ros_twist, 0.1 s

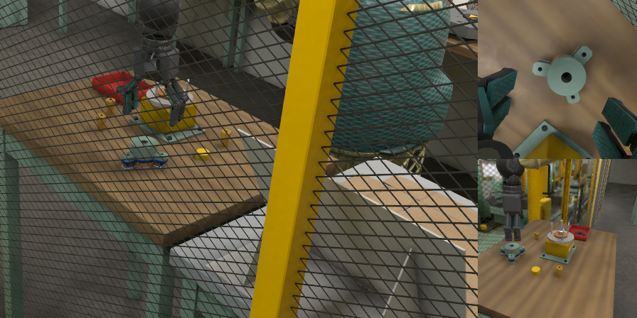R 833 -48 116, 0 0 -100, 34 -94 0, 96. Camera 1785 897 726, -71 -53 -46, -64 76 12

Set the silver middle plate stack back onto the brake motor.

twist: {linear: {x: 0.034, y: 0.023, z: -0.117}, angular: {x: -0.03, y: 0.01, z: 0.29}}
gripper: {position: 0.096}
